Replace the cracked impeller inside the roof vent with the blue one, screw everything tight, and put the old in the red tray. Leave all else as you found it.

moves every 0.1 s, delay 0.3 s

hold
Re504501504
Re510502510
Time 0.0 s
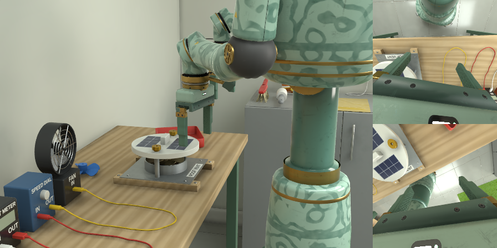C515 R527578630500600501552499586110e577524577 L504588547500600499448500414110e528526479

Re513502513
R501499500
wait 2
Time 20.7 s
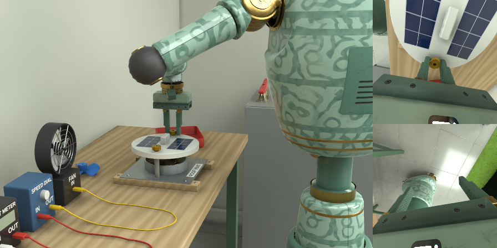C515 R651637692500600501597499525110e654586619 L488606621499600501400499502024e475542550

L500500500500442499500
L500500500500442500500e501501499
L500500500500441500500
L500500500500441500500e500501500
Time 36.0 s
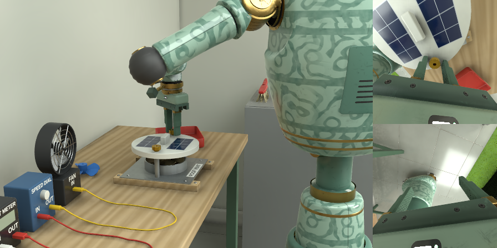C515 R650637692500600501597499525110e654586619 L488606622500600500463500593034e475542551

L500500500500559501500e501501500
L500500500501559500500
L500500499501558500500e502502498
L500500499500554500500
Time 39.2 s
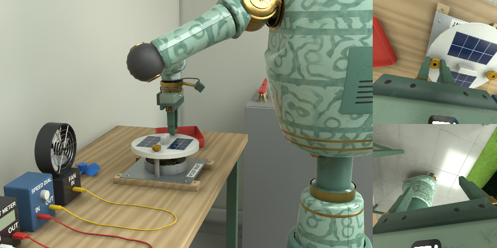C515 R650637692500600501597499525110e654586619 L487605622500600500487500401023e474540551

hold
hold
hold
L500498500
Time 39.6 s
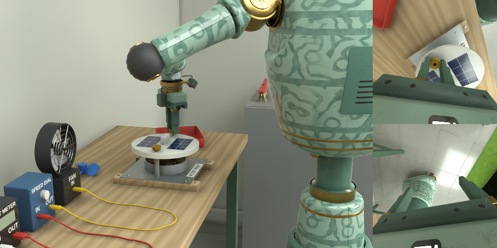C515 R650637692500600501597499525110e654586619 L487605622500600500548500412023e474540551

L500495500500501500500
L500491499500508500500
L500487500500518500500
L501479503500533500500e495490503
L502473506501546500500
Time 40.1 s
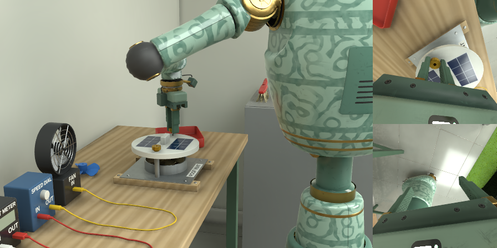C515 R650637692500600501597499525110e654586619 L487604622500600500547500412023e474539551

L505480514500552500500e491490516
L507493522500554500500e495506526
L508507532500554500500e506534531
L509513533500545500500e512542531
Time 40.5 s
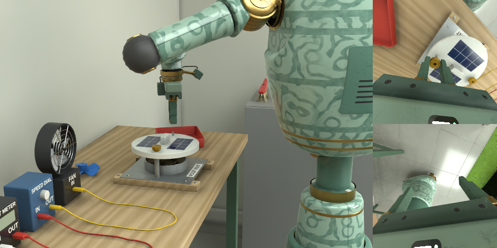C515 R650637692500600501597499525110e654586619 L488594624500600501491501400024e470534555

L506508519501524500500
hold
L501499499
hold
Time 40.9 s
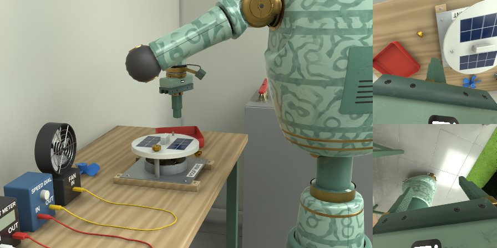C515 R650637692501600501597499525110e654586619 L491597635500600499431500427000e473545565

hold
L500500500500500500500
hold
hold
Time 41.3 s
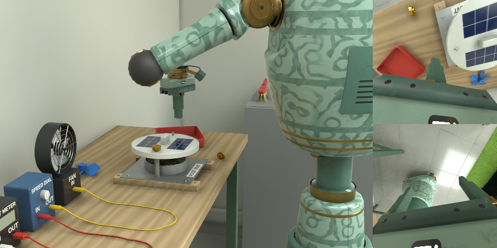C515 R650637692500600501597499525110e654586619 L492597636500600500427500431000e473546566

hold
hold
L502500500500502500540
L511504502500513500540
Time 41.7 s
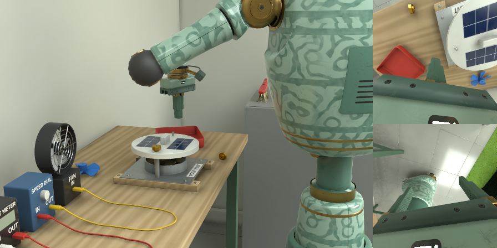C515 R650637692500600501597499525110e654586619 L492597636500600500427500431000e473546566

L522509504500525500540
L532514505500530500540e514525512
L539517506500531500540e519530515
L542518507500531500540e521529516
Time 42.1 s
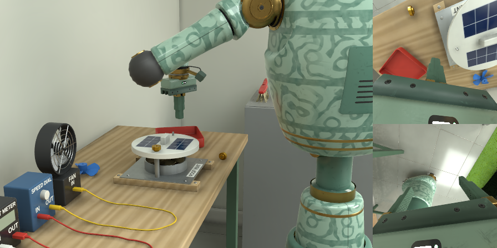C515 R650637692500600501597499525110e654586619 L495599637500600500419500442000e475549568

L541517507501531500530e522526516
L536515506501531500500e520522514
L528511504500528500500e517517511
L515506502500517500500
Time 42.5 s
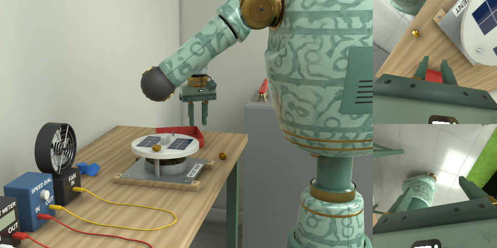C515 R650637692500600501597499525110e654586619 L512606640500600500401500486046e484562575

L505502500
hold
hold
L510508501488504502500
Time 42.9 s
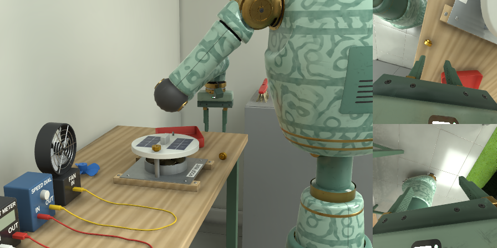C515 R650637692500600501597499525110e654586619 L522611641500600500402500519046e489566578

L519518502475508505500
L521525505471510508500e514494570
L520528505472510509500e518488570
L512525500473510510500e523484565
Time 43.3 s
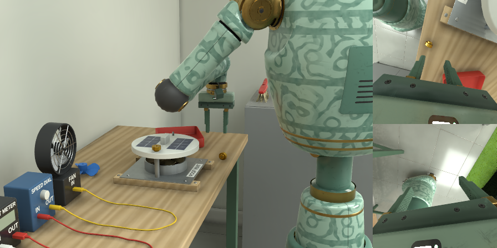C515 R650637692500600501597499525110e654586619 L523612641499600493402500521046e490567583

L504519496473510511500e528482558
L498509495473509511500e531479553
L494500494475509512500e532479546
L491502489483506509500e522488526
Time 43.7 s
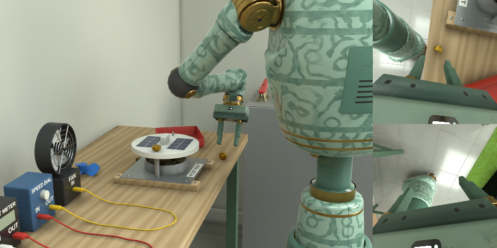C515 R650637692501600501597499525110e654586619 L532624642482586453407500536046e498563613

L490509484491503505500e510499506
L491510485e500504496
L494508489
L497504494500500500500
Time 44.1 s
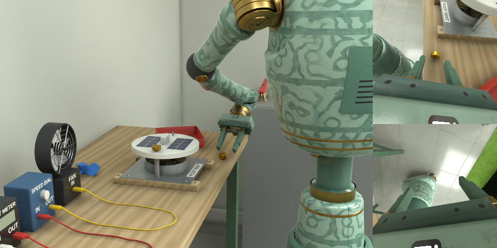C515 R651638692500600501597499525110e654586619 L530627640463560430412500547046e511555631

hold
hold
hold
L500500500500500500460
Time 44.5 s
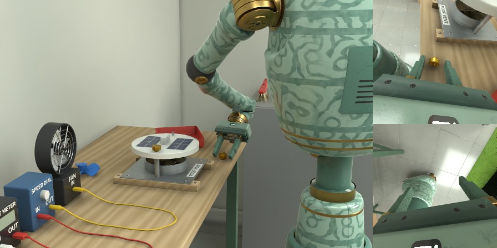C515 R650637692500600501597499525110e654586619 L527630635461557428412500548046e510557629

L500500500500500500460
L501500500500500500469
hold
L500499499501499500500
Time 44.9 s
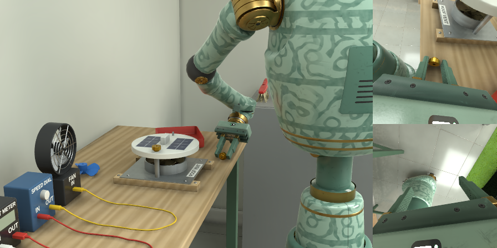C515 R650637692500600501597499525110e654586619 L527630635461557428412500548023e510557629

L500493500508492497500
L500488502516483493500
L495491504523476492500
L489497507527471493500
L485500509529470495500
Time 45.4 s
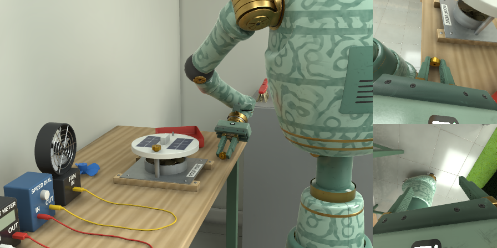C515 R651638692500600501597500525110e654586619 L527628635469565430409499541023e501554625

L482500511531470498500
L480501512531470503500
L479501512530469506500
L478501512529470509500
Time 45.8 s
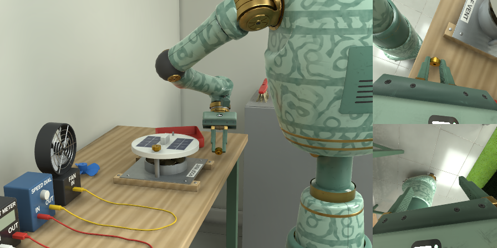C515 R650637692500600501597500525110e654586619 L522627638500590457400499499023e481550604

L476501511528470513500
L475501510527470516500
L474501509525470519500
L476504507522470522500
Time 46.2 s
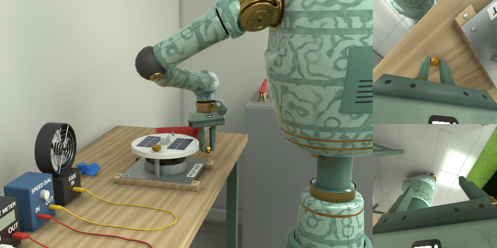C515 R650637692500600501597500525110e654586619 L514627643501600495409499459023e475547590

L480506505519471523500
L488506502512480516500
L496506500505491508500
L499505499
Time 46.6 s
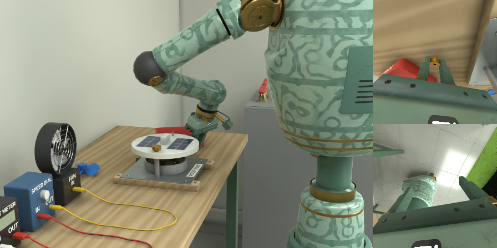C515 R650637692500600501597499525110e654586619 L502629647463589526440499420023e478554583

hold
L500500500500500500500
hold
L500501500500500500519
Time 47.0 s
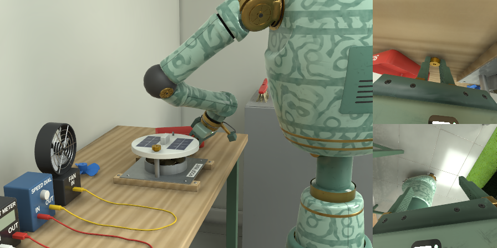C515 R650637692500600501597499525110e654586619 L500631647450582527452500412023e481558584

hold
hold
hold
L501498499500500499500
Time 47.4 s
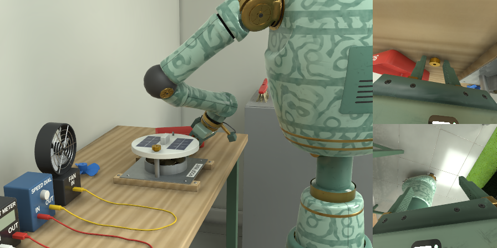C515 R650637692500600501597499525110e654586619 L500631648450582528452500412042e481558584

L506490496498500496500
L509483494494500490500
L506482496489500482500
L501484499485500474500
L495488502483500471500
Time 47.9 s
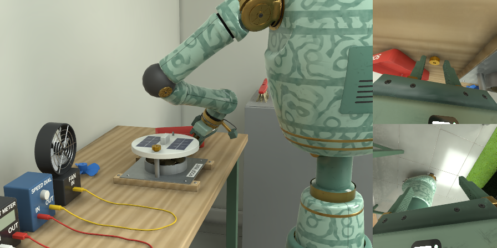C515 R650637692500600501597499525110e654586619 L501628646454585525452500412042e481557583

L492491505485500472500
L495493505491500482500
L498496502497500493500
hold
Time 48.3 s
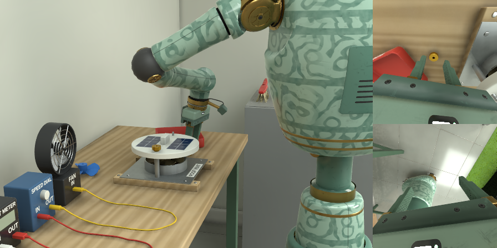C515 R650637692500600501597499525110e654586619 L501622646489599505451499413042e474547584

L500500500
L500498500500503500497
L500486500500523500497
L499472499501545500500
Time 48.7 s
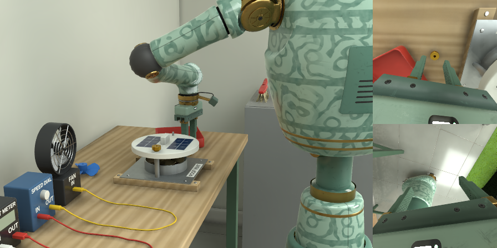C515 R650637692500600501597499525110e654586619 L500621647500600500451500413042e472544584

L498462496501555500500
L497457492500557500500
L495458486500557500500
L493462480500557500500
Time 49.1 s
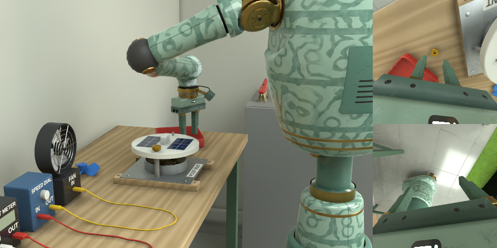C515 R650637692500600501597499525110e654586619 L500613647500600500418500443039e471541584

L490473471500557500500
L487485462500556500500
L485493457500556500500
L484497457500557500500
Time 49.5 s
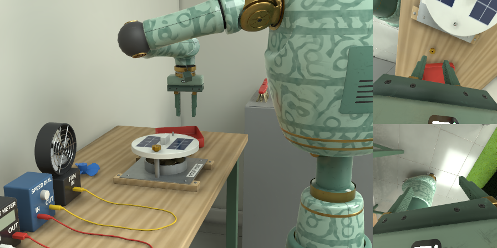C515 R650637692500600501597499525110e654586619 L497595640500600501403500526039e466529577

L484499457500557500500
L484500457500557500500
L484500456500557500500
L485499457500557500500
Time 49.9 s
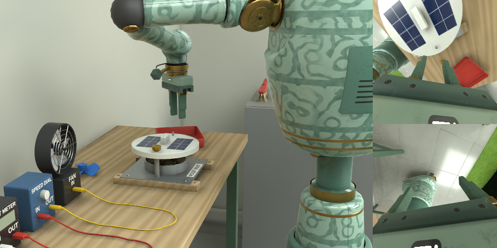C515 R650637692500600501597499525110e654586619 L490593621500600501457500590039e465511562

L485499457500557500500e516466479
L485501458500557500500
L485507460500557500500
L487515464500557500500
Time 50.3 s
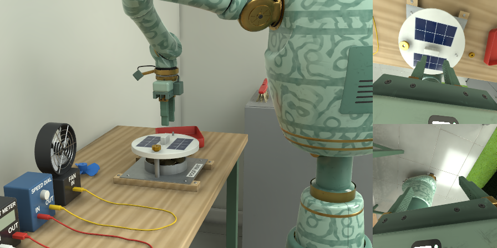C515 R650637692500600501597499525110e654586619 L483593600500600500550500586039e471488549

L491523476500557500500
L495527488500554500500e491516506
L499523496500538500500
L500516499501520500500
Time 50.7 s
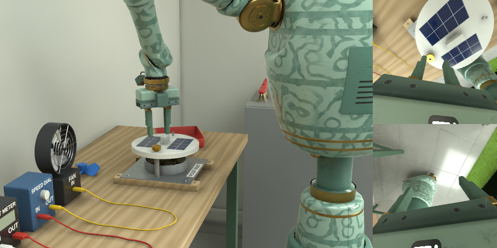C515 R650637692500600501597499525110e654586619 L478598586500600500596500529039e474482547

L501508499500508500500
hold
hold
hold
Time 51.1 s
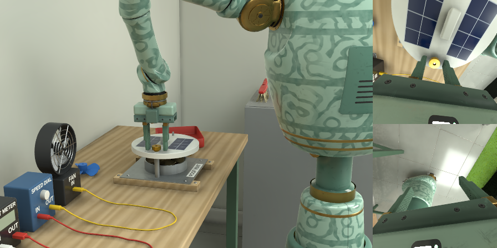C515 R650637692500600501597499525110e654586619 L477607584501600500598499480039e471489549

hold
L499499500
L498499500
hold
hold
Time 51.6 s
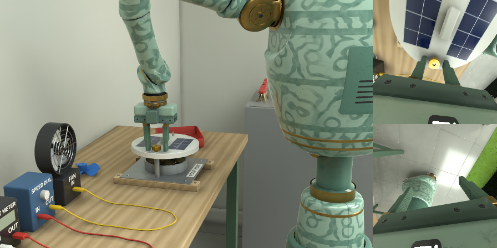C515 R650637692500600501597499525110e654586619 L477607584500600500598500480039e471489549

hold
L501500500500476501461
L501500500500451501500
L500500500500443500500e502504492
L500500499500442500500
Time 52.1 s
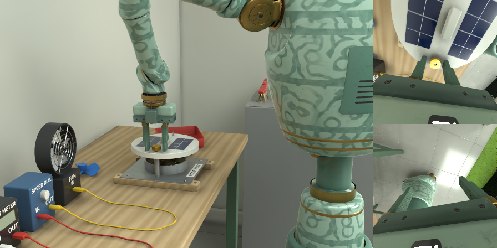C515 R650637692500600501597499525110e654586619 L476607584500600500599500485039e471489549

L500500499500441500500
L500499499500442500500e502503494
L500499500500442500500
L500499500500442500500
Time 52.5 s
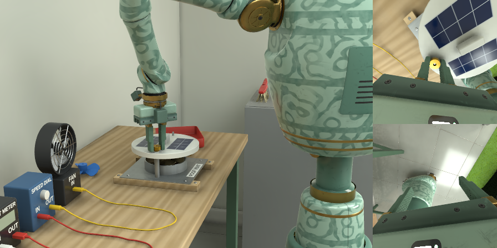C515 R650637692500600501597499525110e654586619 L476607584500600500576500565023e472490547

L500499500500442500500e502505493
L500499500500442500500
L500499500500442500500
L500499500500441500500
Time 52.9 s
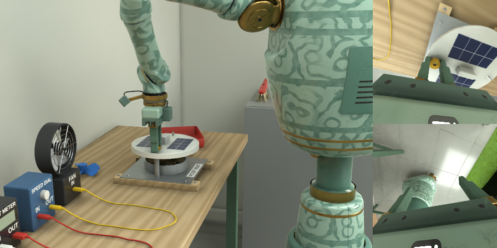C515 R650637692500600501597499525110e654586619 L476607584500600500508500600023e472491545

L500499500500441500500e502503494
L500499500500442500500
L500499500500442500500
L500499501500442500500e502503495
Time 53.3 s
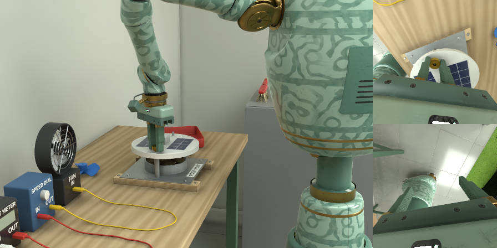C515 R650637692500600501597499525110e654586619 L476607584499600500428500569023e473493543

L500499501500442500500
L500499501500442500500
L500499501500442500500e502504494
L499499501501442500500
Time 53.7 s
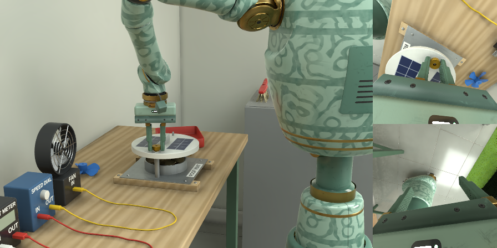C515 R650637692500600501597499525110e654586619 L477607584499600500401499488023e473494540

L499499500501442500500
L499499500500441500500
L499499500500441500500e503504493
L499499500500442500500
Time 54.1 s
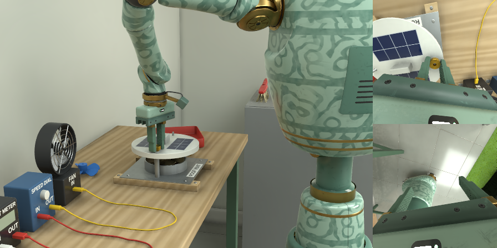C515 R650637692500600501597499525110e654586619 L477607584500600500456500410023e474496538

L499499500500442500500
L499499500500446500500
L499499500500466500500e502502496
hold
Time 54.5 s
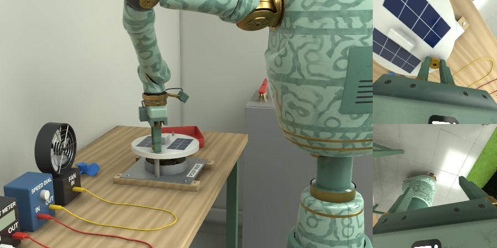C515 R650637692500600501597499525110e654586619 L477607584500600500532500405023e475497537

hold
hold
L499499500500525500511
L499499500500549500500
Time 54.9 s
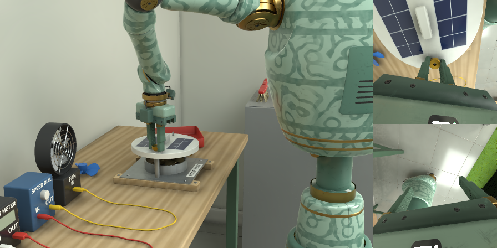C515 R650637692500600501597499525110e654586619 L477607584500600500575500434023e475498536

L500500500500558500500e499498501
L501500499501559500500
L501500499501558500500
L500500499500558500500
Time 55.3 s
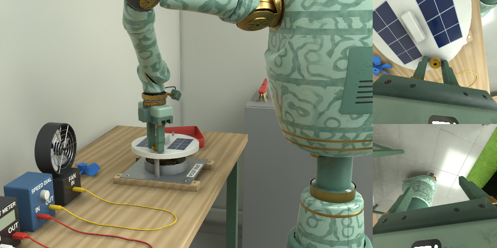C515 R650637692500600501597499525110e654586619 L476606584500600500537500407034e475497537

L500499501500558500500e498497505
L500499500500558500500
L500500500500558501500e499499502
L500500500500558501500
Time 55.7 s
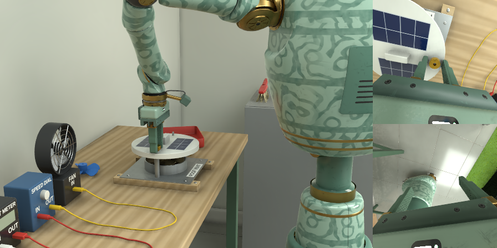C515 R650637692500600501597499525110e654586619 L477607584500600500451500413034e474495539

L501500500500559500500
L500500500500559500500
L500499500500558500500e499498503
L500499499500558500500
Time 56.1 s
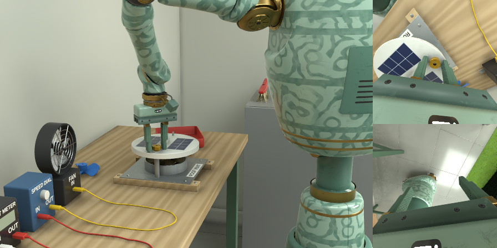C515 R650637692500600501597499525110e654586619 L477607584500600500401500483034e473494541

L500500499500558500500
L500500500500558500500e499498504
L500500501500558500500
L500499500501558500500
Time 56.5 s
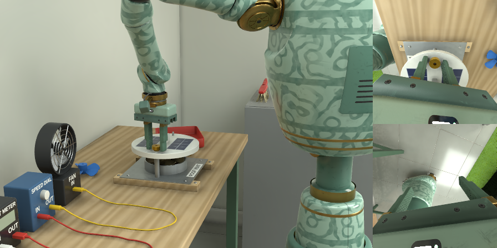C515 R650637692500600501597499525110e654586619 L477606584500600500418500557034e473493542

L501499499501558500500
L501500500500558500500e499499502
L500500500500558501500
L499500500501558500500
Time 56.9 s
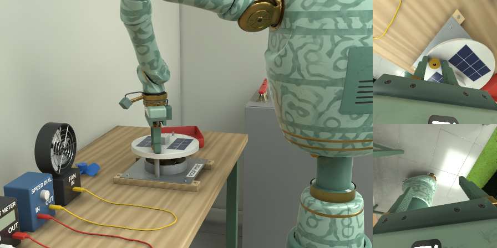C515 R650637692500600501597499525110e654586619 L476606584500600500504500600034e472491545

L500500499500558500500
L501500500500558500500
L501499500500558500500e499497504
L500499500500554500500
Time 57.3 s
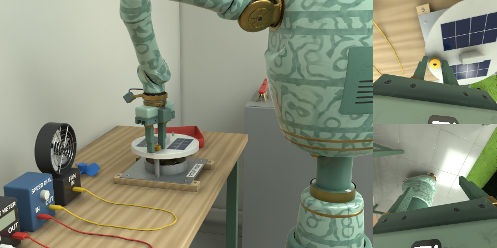C515 R650637692500600501597499525110e654586619 L476607584500600500573500569034e472490546

L500500500501534500500
hold
L500499500500501500500
hold
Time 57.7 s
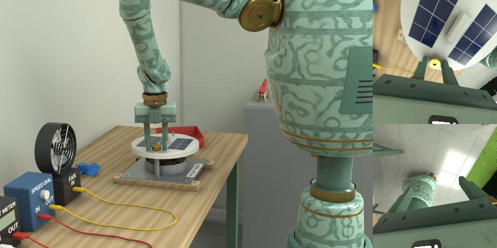C515 R650637692500600501597499525110e654586619 L477606584500600500599500490034e471489549

hold
L500500500500475500466
L500500500500451500500
L500500499500443500500e502504492
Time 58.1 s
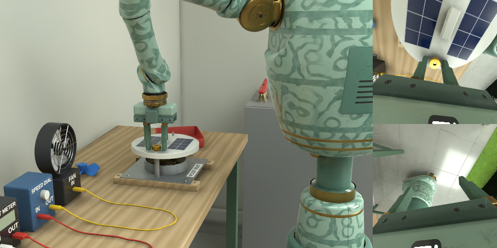C515 R650637692500600501597499525110e654586619 L477606584500600500598500480034e471488549

L500500499500442500500
L500500500500441500500
L500500500500442500500e501504494
L500500500500442499500
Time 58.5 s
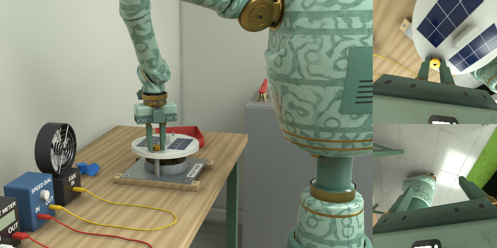C515 R650637692500600501597499525110e654586619 L477606584500600500593500537023e471489547

L500500500500442499500
L500500500500442500500e502504494
L500500500500442500500
L500500500500441500500
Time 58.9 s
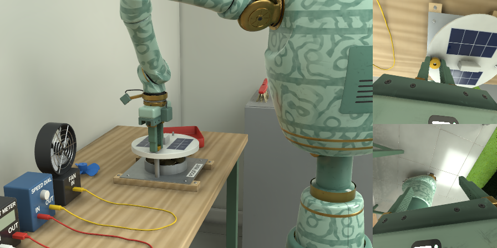C515 R650637692500600501597499525110e654586619 L477606584500600500519500598023e472491545

L500500500500442500500e502504493
L500500500500442500500
L500500500500442499500
L500500500500442499500
